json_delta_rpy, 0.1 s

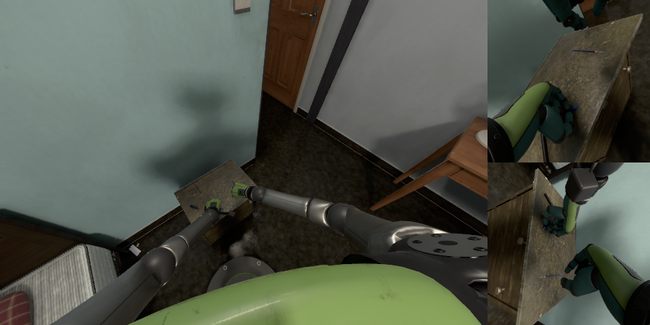R 523 -101 103, 53 -18 -83, 28 96 -3, 3, tips 15 34 124, 16 60 125, 6 43 75, -10 40 66, -22 39 60. L 491 39 -4, 0 0 -100, -98 17 0, 0, tips 17 -36 107, 19 -56 108, 6 -43 74, -10 -40 66, -21 -39 60. Camera 120 -19 949, 57 -15 -81, -25 -97 0

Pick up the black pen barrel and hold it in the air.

{"left": {"grip": 0.01, "thumb": {"thumb_x": 0.5, "thumb_y": -3.5, "thumb_z": -1.5}, "index": {"index_x": 0.5, "index_y": 2.9, "index_z": -1.4}, "middle": {"middle_x": 0.0, "middle_y": 0.0, "middle_z": -1.0}, "ring": {"ring_x": 0.0, "ring_y": 0.1, "ring_z": -1.5}, "little": {"little_x": 0.5, "little_y": 0.0, "little_z": -1.1}}}
